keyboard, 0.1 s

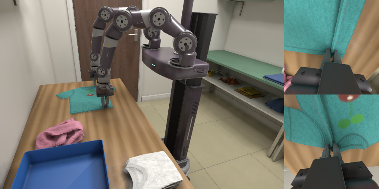R -307 531 1157, 0 100 0, -93 0 -37, 14. L -192 531 875, 0 100 0, 93 1 36, 13. Base. Camera 1326, 2 45 89, 100 -5 0

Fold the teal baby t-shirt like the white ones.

R> x4 L> x4
